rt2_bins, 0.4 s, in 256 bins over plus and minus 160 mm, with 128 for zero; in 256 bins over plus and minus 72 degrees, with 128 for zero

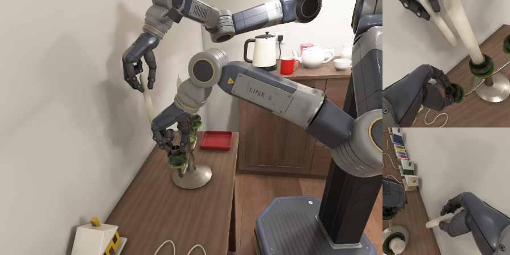R 630 122 1103, 0 0 -100, 89 46 0, 11, tips 15 32 125, 24 58 125, 6 58 126, -10 41 61, -21 40 55. L 551 243 972, -1 0 -100, -95 32 1, 21, tips 13 -28 124, 24 -64 125, 7 -64 124, -9 -40 59, -21 -39 54. Base. Camera 465 731 1288, 7 -88 -48, -99 -2 -11

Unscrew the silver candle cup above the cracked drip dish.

0 128 128 128 128 128 128 255 128 128 128 128 128 128 128 128 128 128 128 128 128 128 128 128 127 129 127 128 168 201 125 137 130 129 124 129 128 125 129 128 128 128 128 128 128 128 128 128
